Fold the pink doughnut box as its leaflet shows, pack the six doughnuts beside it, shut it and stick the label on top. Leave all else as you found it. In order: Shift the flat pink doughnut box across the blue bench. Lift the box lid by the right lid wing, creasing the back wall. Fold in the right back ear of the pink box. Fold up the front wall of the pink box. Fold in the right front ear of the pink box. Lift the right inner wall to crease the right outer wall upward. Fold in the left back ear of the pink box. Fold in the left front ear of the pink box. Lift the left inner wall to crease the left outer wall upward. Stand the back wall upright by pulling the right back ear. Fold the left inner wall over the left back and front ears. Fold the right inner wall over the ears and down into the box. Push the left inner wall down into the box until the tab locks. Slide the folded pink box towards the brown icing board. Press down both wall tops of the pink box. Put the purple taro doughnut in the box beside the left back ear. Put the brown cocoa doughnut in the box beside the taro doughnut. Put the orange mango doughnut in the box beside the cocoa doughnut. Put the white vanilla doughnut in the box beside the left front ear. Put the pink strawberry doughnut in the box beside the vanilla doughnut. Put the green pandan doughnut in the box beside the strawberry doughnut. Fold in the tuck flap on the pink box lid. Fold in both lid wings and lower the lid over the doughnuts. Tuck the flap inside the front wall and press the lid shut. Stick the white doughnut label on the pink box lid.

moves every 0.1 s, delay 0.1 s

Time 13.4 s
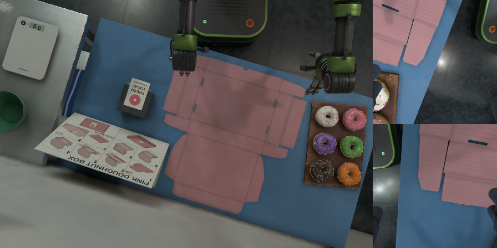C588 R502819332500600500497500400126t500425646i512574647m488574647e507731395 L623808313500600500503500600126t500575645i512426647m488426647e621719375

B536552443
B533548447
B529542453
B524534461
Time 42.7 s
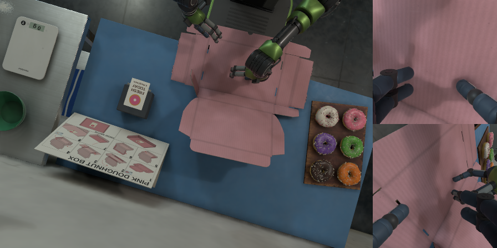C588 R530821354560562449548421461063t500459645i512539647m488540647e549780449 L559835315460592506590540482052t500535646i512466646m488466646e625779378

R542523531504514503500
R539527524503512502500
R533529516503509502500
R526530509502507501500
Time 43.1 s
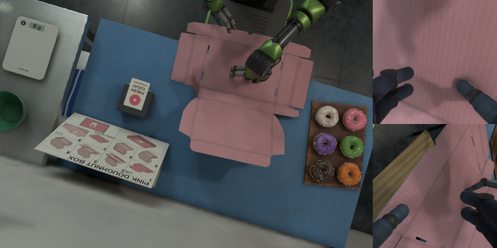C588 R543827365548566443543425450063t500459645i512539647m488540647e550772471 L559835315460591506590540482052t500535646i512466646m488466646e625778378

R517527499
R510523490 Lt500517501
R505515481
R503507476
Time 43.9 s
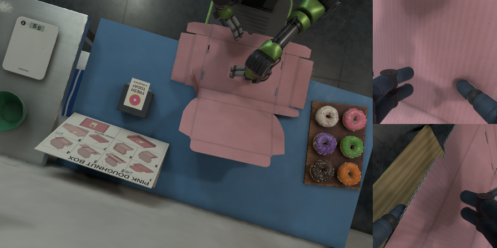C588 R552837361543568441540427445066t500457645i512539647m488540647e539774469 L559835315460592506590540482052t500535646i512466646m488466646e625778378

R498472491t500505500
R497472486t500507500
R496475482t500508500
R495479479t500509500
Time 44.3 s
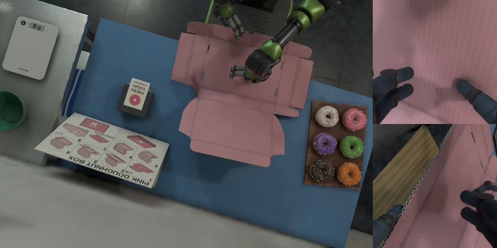C588 R552829359543568441539427445068t500454645i512539647m488540647e540774468 L559835315460592506590540482052t500536646i512466646m488466646e625779378

R495484475t500511500
R494488473t500512500
R493493471t500513500
R493498470t500513500
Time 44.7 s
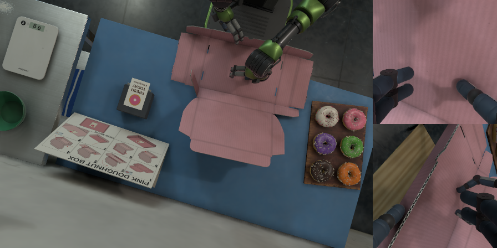C588 R550824352543569441539427444068t500454646i512539647m488540647e540777461 L559835315460592506590540482052t500536646i512466646m488466646e625778378

R494503470t500514499
R494506471t500514499 Lt500516500
R496506478t500512499
R498504489
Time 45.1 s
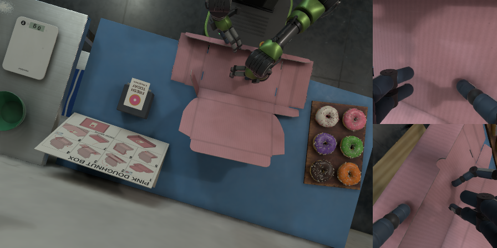C588 R548824345543569442539427444062t500460645i512539647m488540647e540780452 L559835315460591506590540482052t500536646i512466646m488466646e625778378

R501498502t500504500 Lt500516501
R503493511t500503500
R505490519498499501500t500501500
R505489525t500499500 Lt500516502
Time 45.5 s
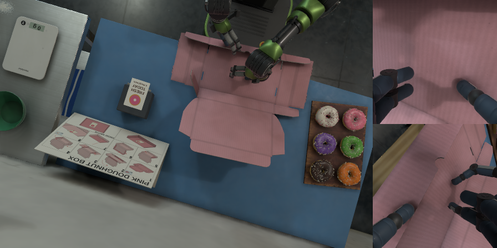C588 R548825343543569441540427444057t500466645i512539647m488540647e540780452 L559835315460591506590540482053t500536645i512466646m488466646e625778378

R500490529499495500500t500497501
R493491531499491499500t500496501
R486493531498487498500t500495501 Lt500516502
R482496529498484498500t500496500
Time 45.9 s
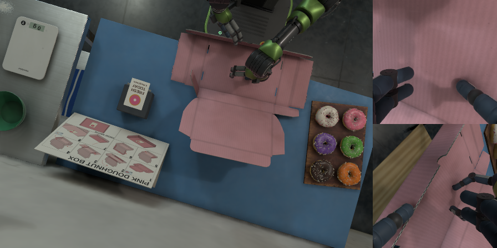C588 R548821352545568443542427446058t500464646i512539647m488540647e542777460 L559835315460591506590540482052t500535645i512466646m488466646e625779378

R477500523499480497500t500496500
R473503517499476496500
R470505512500473495500
R469506510500472494500
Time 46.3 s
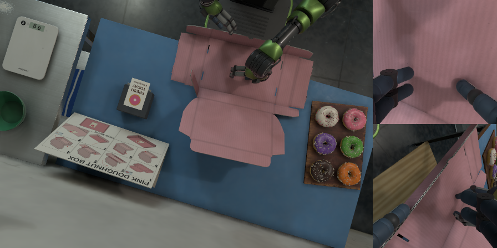C588 R541820361559565453550424458063t500460646i512539647m488540647e550777459 L559835315460591506590540482052t500535645i512466646m488466646e625779378

R468506510500471494500
R470506509500473494500
R478504507500480496500 Lt500517502
hold
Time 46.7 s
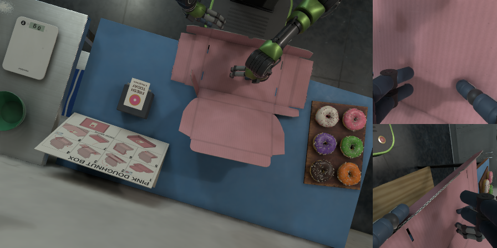C588 R531822365576560475555420476063t500459646i512539647m488540647e549781444 L559835315460592506590540482052t500535645i512466646m488466646e625779378

hold
hold
hold
hold
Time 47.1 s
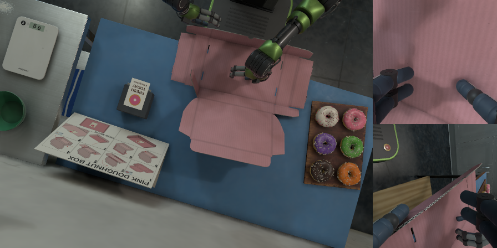C588 R528823366579559482556419481063t500459646i512539647m488540647e546781440 L559835315460592506590540482052t500535646i512466646m488466646e625778378

hold
R491503500498500498500 Lt500517501
R481507500497499496500
R475507497496498494500
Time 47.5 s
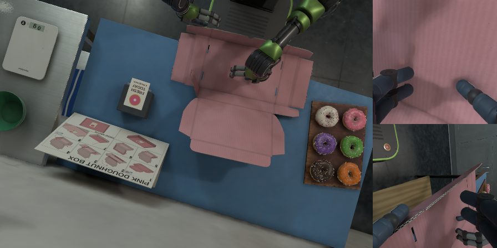C588 R526823366579558482555419482063t500459646i512539647m488540647e546782440 L559835315460592506590540482052t500535646i512466646m488466646e625778378

R476505492496498495500
R482500484496497496500
R488496477496497497500
R496493473
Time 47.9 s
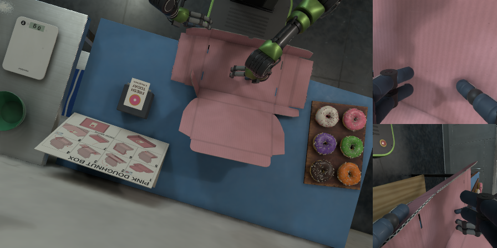C588 R519825362583552481550415487063t500459646i512539647m488540647e542782433 L559835315460592506590540482052t500536646i512466646m488466646e625778378

R502492471498498499500
R508492472
R513492474
R519494478
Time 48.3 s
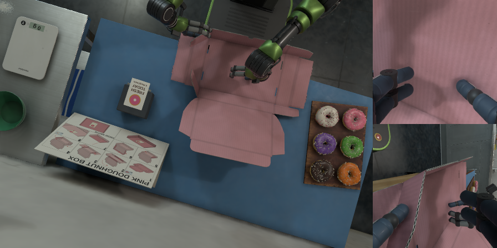C588 R520822353585550482549414490063t500459646i512539647m488540647e537783428 L559835315460592506590540482052t500535646i512466646m488466646e625778378

R524496483
R528498489t500501499
R530501496
R530503503
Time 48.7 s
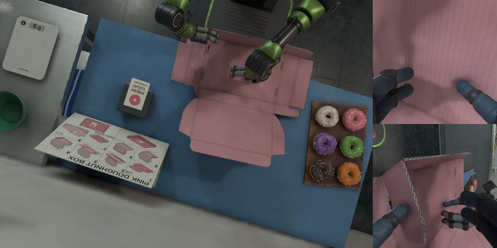C588 R526821348585551482549414490063t500459646i512539647m488540647e536783427 L559835315460592506590540482052t500535646i512466646m488466646e625778378

R528505508
R520504508
R509501505t500500501 Lt500517500
R490496500
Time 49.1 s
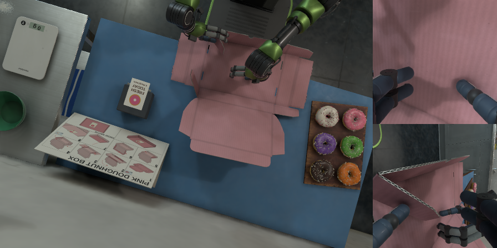C588 R536822350584551482550414490062t500460645i512539647m488540647e539783432 L559835315460592506590540482052t500535646i512466646m488466646e625778378

R474491498t500500501
R460490502497500500500
R453492509495500501500
R450498516493500502500
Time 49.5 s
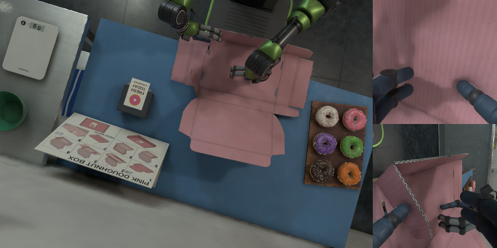C588 R527820350585550481549413491063t500459646i512539647m488540647e538783430 L559835315460592506590540482052t500536645i512466646m488466646e625779378

R449504519493500502500t500503500i500497500m500497500 Lt500517502
R450512521493500502500t500505499i500496500m500496500
R451518520493500502500t500503500i500497500m500497500
R452522520493500502500t500505499i500496500m500496500
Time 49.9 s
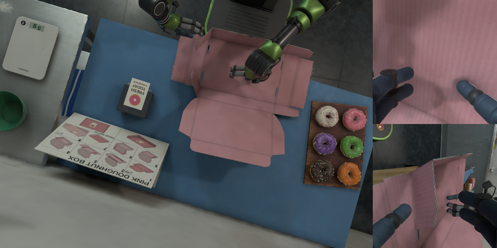C588 R510822355584549477551414499057t500463645i512537647m488537647e535783427 L559835315460592506590540482052t500536645i512466646m488466646e625779378

R454525519494500502500t500512498i500491499m500491499
R461528516496500502500t500503500i500498500m500498500
R472530512t500497501i500501500
R489529505t500494501
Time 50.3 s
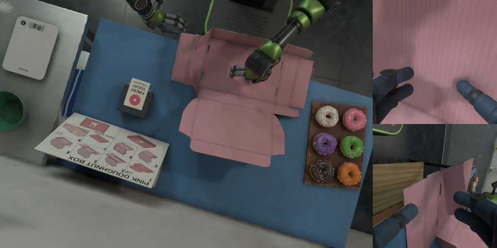C588 R494830361583549474552415505045t500469645i512532646m488532646e530782424 L559835315460592506590540482052t500536645i512466646m488466646e625778378

R506525500 Lt500516502
R520517496
R528508494
R529497494501500500500
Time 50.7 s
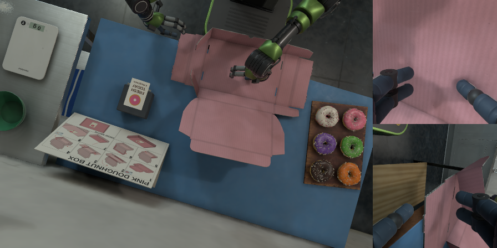C588 R496838361583549474552415505052t500465645i512534646m488534647e529782423 L559835315460592506590540482052t500536645i512466646m488466646e625778378

R525488494502500500500
R517477494504500499500
R510468492504500499500
R507463490
